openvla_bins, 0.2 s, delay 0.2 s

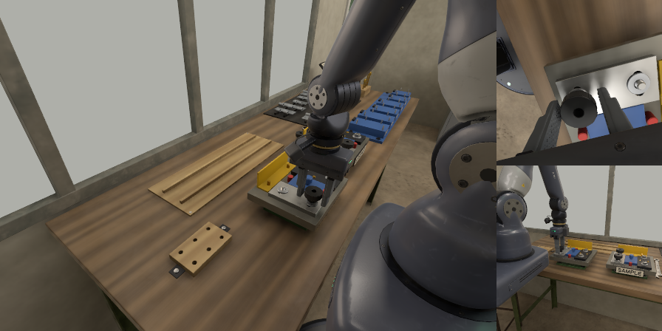R 142 65 558, -2 84 54, -82 -32 48, 46. Base. Camera 438, 2 -84 -54

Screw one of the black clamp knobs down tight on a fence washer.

128 128 128 128 127 127 14 128 128 128
